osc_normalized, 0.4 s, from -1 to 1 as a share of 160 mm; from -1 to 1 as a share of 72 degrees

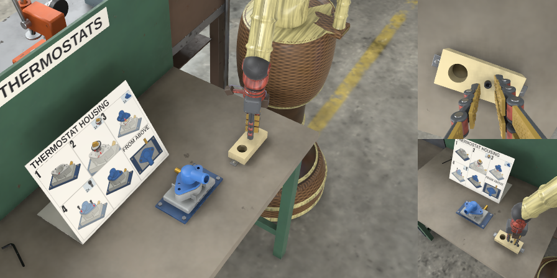R 500 158 70, 1 0 -100, -92 -40 0, 22. Camera 1595 790 1405, -54 -40 -74, -59 81 -1

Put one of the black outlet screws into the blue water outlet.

[0.003, 0.000, -0.098, -0.001, 0.001, 0.007, 0.71]
